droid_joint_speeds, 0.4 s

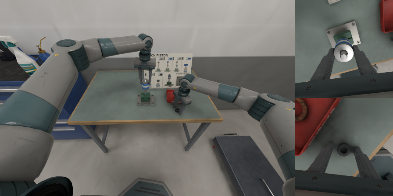R joints 75 29 -88 88 -103 84 -65, 649 -142 794, 0 1 -100, -83 -56 0, 58. L joints 96 20 -97 71 97 -87 51, 724 111 968, 0 0 -100, -1 -100 0, 49. Torso joints 686. Base. Head 8 45. Camera 137 11 1412, 69 10 -71, 14 -99 0

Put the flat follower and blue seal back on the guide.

[0.00, 0.00, 0.00, 0.00, 0.00, 0.00, 0.00, 0.89, 0.00, 0.00, 0.00, 0.00, 0.00, 0.00, 0.00, 0.44, 0.000, 0.000, 0.000, 0.000, 0.00, 0.00]
